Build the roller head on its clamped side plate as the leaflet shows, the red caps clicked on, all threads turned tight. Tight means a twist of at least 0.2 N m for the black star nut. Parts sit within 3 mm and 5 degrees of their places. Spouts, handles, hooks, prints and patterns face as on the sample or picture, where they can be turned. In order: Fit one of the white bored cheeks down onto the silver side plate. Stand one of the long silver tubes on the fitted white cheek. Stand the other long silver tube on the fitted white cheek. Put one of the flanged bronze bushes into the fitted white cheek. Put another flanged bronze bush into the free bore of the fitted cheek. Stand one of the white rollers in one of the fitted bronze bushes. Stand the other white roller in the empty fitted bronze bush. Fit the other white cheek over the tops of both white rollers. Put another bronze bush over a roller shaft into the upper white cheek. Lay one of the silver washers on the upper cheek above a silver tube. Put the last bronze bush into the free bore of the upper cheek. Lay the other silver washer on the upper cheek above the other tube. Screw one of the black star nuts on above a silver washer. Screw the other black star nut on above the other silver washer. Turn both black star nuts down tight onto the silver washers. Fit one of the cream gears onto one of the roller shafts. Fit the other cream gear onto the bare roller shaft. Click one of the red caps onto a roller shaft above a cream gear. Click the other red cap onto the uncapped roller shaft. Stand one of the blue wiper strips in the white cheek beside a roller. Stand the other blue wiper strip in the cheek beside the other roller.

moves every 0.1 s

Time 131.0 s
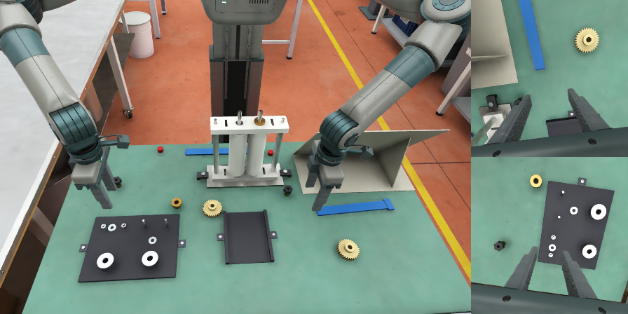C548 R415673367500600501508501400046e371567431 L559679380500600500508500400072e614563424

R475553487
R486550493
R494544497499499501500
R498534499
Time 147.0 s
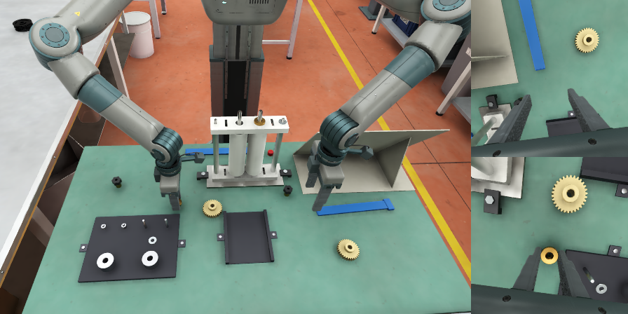C548 R455703387500600500508500400032e393588420 L559679380500600500508500400072e614563424

R500499502500500500490
hold
hold
hold
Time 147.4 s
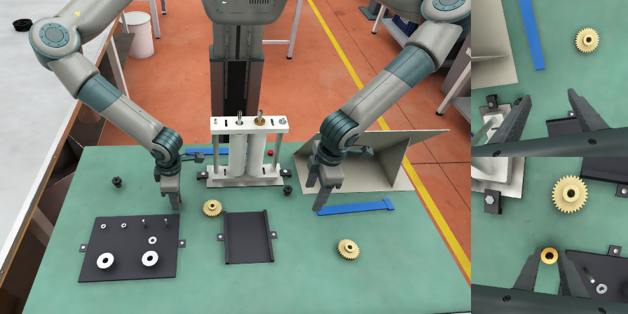C548 R455703387500600500508500400032e393588420 L559679380500600500508500400072e614563424

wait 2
R500494501
R500487501
R501473500
R501459501e492475497
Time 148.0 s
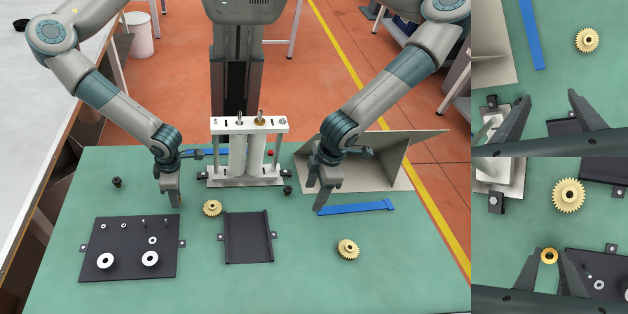C548 R455698387500600500508500400032e392586420 L559679380500600500508500400072e614563424

R503445502e491467496
R505435504e490463497
R512431508e494462496
R518430512
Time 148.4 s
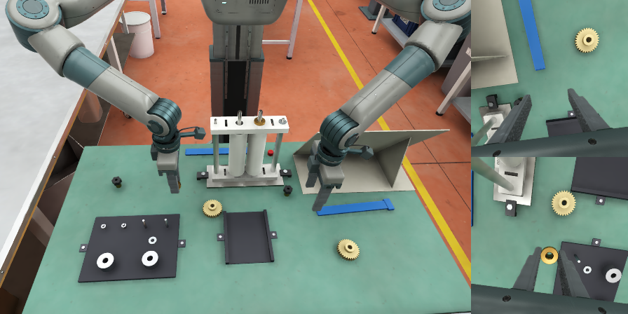C548 R458678388500600500508500400032e388574420 L559679380500600500508500400072e614563424

R526433517
R530435520
R534437522
R536437522e519467488
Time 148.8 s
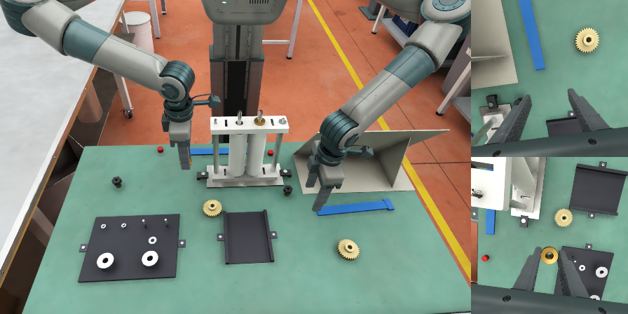C548 R467657394500600500508500400032e389563418 L559679380500600500508500400072e614563424

R538440524e525467487
R540443528e527467487
R541448533
R542452538
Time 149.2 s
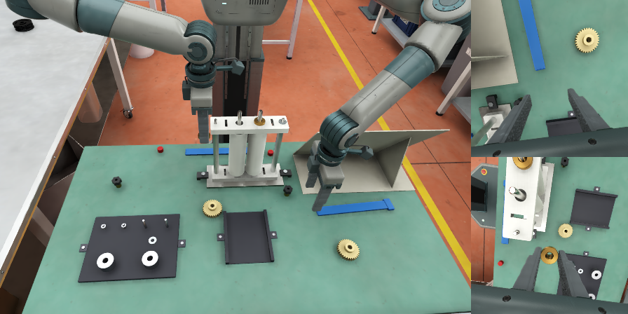C548 R481639402500600500508500400032e397552413 L559679380500600500508500400072e614563424

R541460541
R539467543
R534476539
R528482533
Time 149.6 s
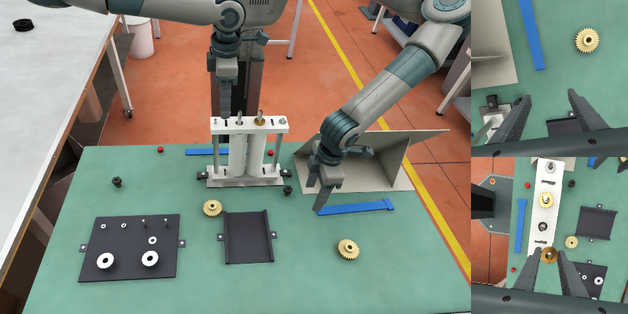C548 R494628415500600500508500400032e410545409 L559679380500600500508500400072e614563425

R521488523500500500500
R514493516
R507496509
hold
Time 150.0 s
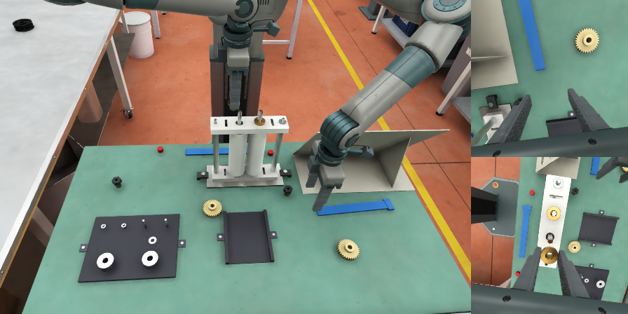C548 R499626420500600500508500400032e416543407 L559679380500600500508500400072e614563425

hold
R500499501
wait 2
R505501502
R509502503
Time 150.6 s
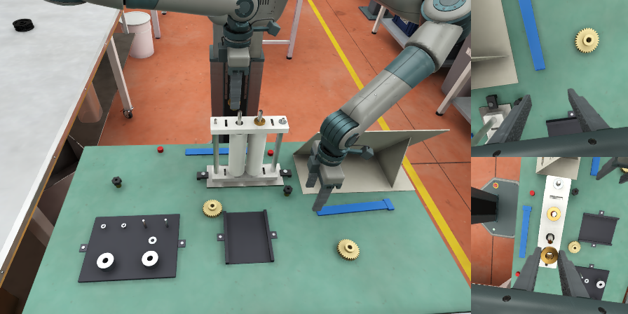C548 R499626420500600500508500400032e417543407 L559679380500600500508500400072e614563425

R512503503e512501496
R512503503e513500497
R508506502500500499500
R504509502
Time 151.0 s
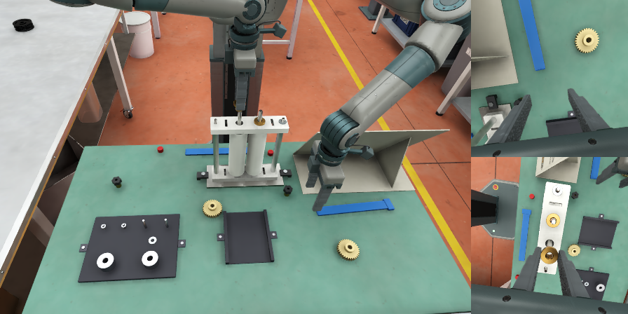C548 R503627420500600500508500400032e421543406 L559679380500600500508500400072e614563424

R501510501
R499510501
R499507501
hold
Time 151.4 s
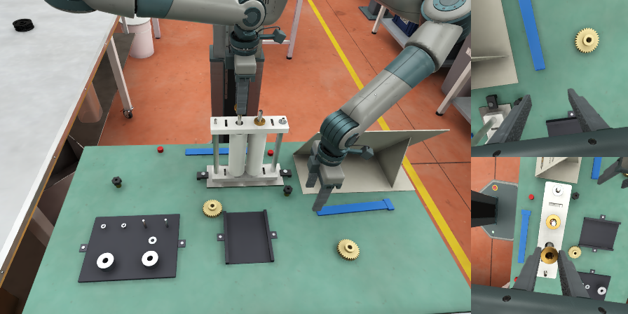C548 R503631420500600500508500400032e421546406 L559679380500600500508500400072e614563424

hold
hold
R500504501
R500509501
R500518501
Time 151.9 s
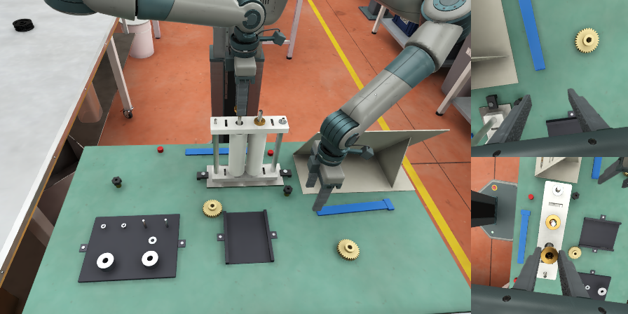C548 R503632420500600500508500400032e422547405 L559679380500600500508500400072e614563424

R500524501
R500521501
R499514501
R500505501
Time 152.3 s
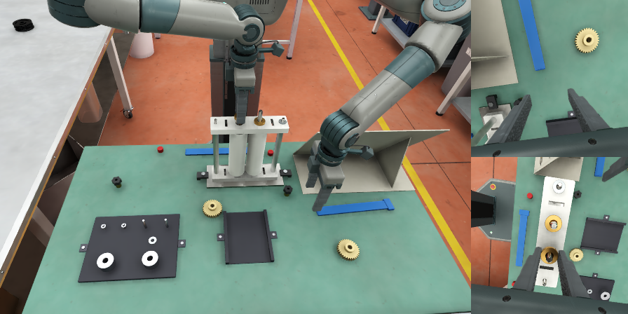C548 R503639420500600500508500400032e422552405 L559679380500600500508500400072e614563424

R499502502
R500505502
R499511501
R500518501
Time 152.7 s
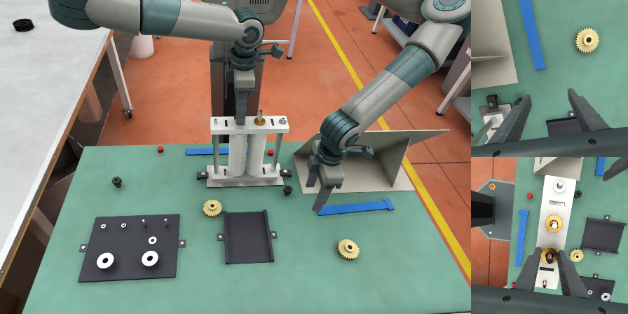C548 R503641420500600500508500400032e422553405 L559679380500600500508500400072e614563424

R500521501
R500521501
R499519501
hold
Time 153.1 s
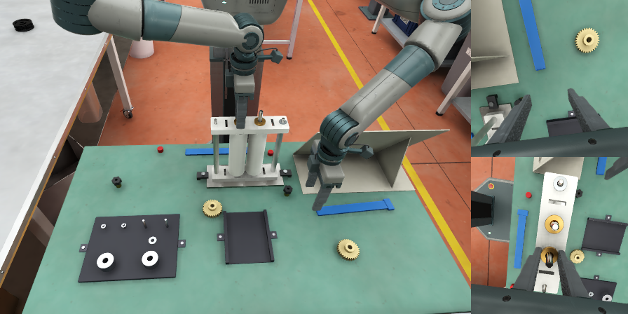C548 R503644420500600500508500400032e423556405 L559678380500600500508500400072e614563424

R499517501
R499513501
R499509501
R499506501e501501500
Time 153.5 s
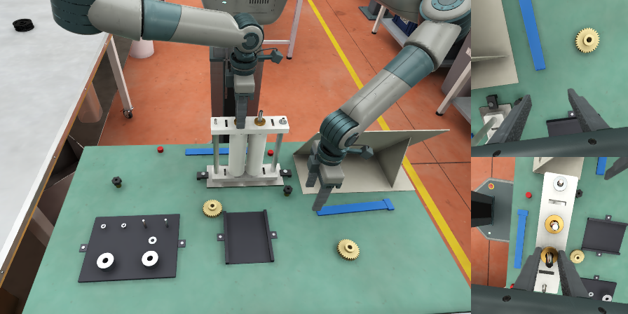C548 R503644420500600500508500400032e423556405 L559679380500600500508500400072e613563424

R499503502
R499502502
hold
hold
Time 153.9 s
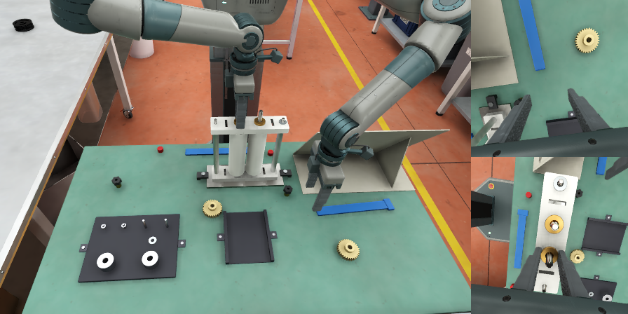C548 R503644420500600500508500400032e423555405 L559679380500600500508500400072e614563424

R500502501500500500513 L499498502500498500500
R500501501 L499499502500496500500
R500497501 L498499505500492500500
R500488502 L496500507500488500500
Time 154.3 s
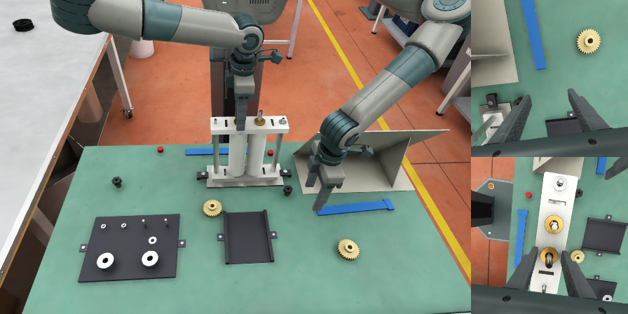C548 R503644420500600500508500400045e423555405 L559679380500600500511500401072e614563424

R500474502 L493501512500483500500
R499461501500499500500 L491501514500479500500
R497454499500498500500 L490501517500477500500
R494454496500495500500 L490501517500476500500
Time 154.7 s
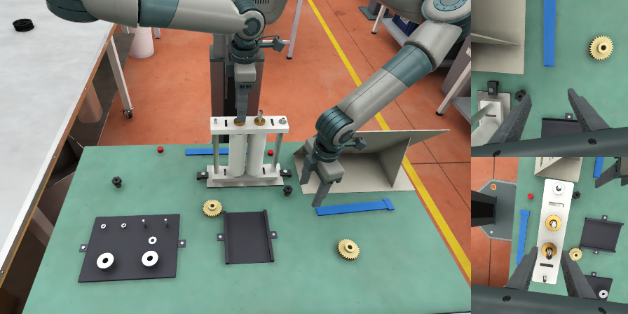C548 R503634420500600500509500400045e422548405 L557679384500600500533500406072e614563425

R489466490500491500500 L490501517500476500500
R482481482500487500500 L490502517500476500481
R473501471500484500500e469504507 L490502517500476500500
R465517462500481500500e463512509 L489502517500476500500
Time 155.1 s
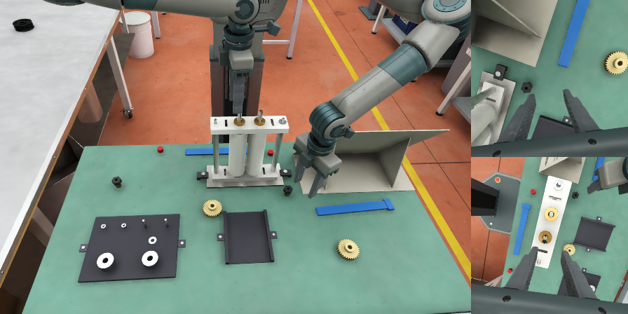C548 R498626415500600500521500402045e415544407 L554680390500600500557500418053e614563425

R459528456500478500500 L489501517500476500500e498503499
R457534454500477500500 L489501518500476500500e498502499
R457535453500476500500 L490500517500475500500e498501499
R457536453500476500503 L490502517500475500500e498503499
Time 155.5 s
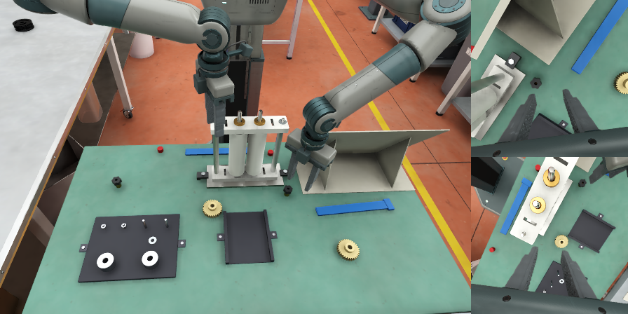C548 R485636400501600501545501411045e402550411 L550680395500600500577500437053e614564425

R457536453499476500500 L490503517500476500500
R457536453499476500500 L491504517500477500500
R457536453499476500500 L492509515500479500500
R457536453499476500500 L494517513500481501500
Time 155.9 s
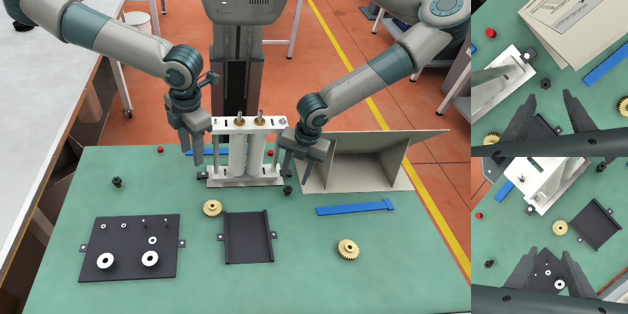C548 R472646387501600501565500424048e394557415 L548682399500600500590500457053e613566425

R457536453499476500500 L496525509500486501500
R458535453499476500500 L497529505500490500500
R458536454499476501500 L499526503
R459537454499477500500 L500519502500497500500e492513498
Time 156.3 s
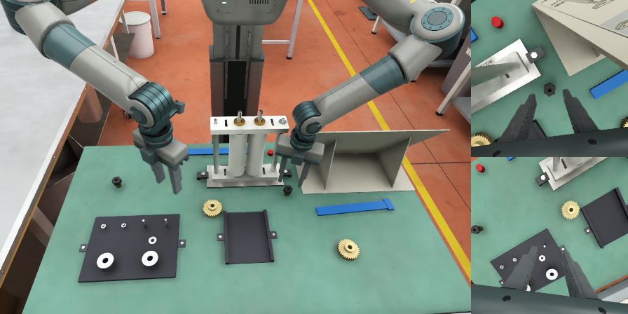C548 R456660370501600501585500447048e391564417 L546691402500600500596500473053e612573425

R463544459499478500500 Le496506499
R469550465499481500500 L500504501
R478556475499485500500
R486557484498489500500
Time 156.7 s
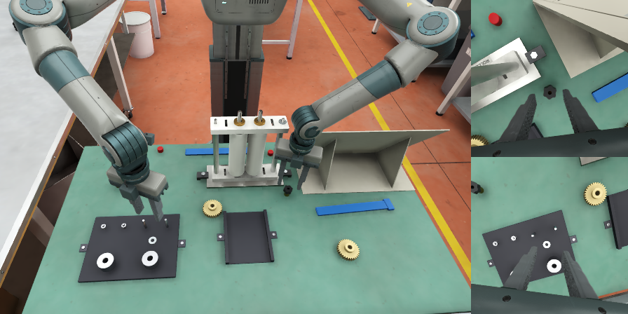C548 R444676357500600502594500467048e393574416 L546693402499600500597501474053e611574425

R493552492498493500500
R498544497498495501500
R500531499
R501520500
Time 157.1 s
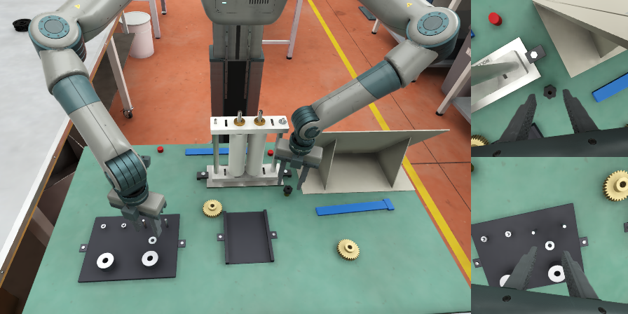C548 R442692355500600501596500474048e398583416 L546693402499600500596501474053e611574425

R501510501
hold
hold
hold
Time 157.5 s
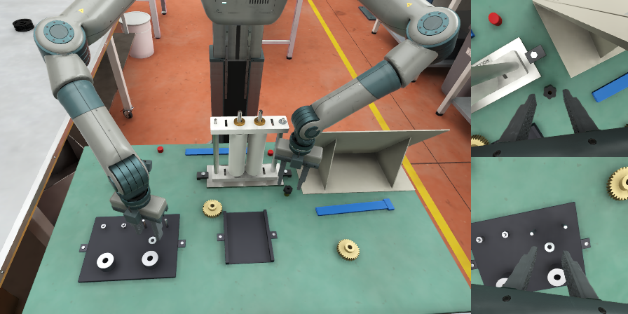C548 R442694355500600500597500474048e399585416 L546693402499600500596501474053e611574425

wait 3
L501499501
hold
hold
R500502501
R500507502
R501515502500501499500
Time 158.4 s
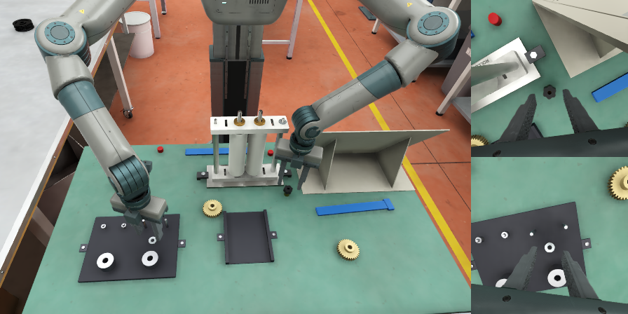C548 R442696355500600500597500474048e399586416 L546693402499600500596501474053e611574425

R501521502
R501523502
R501522501500500500500
R501517502
